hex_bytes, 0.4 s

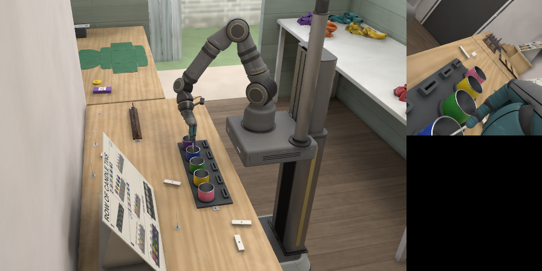R -33 878 1380, 4 98 -20, 21 -20 -96, 6, tips 13 26 105, 13 53 105, 5 37 62. Base. Camera 971, 1 53 85, 100 -1 0

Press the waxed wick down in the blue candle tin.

80081D770800800800EB7800800800800800800800800800800800800
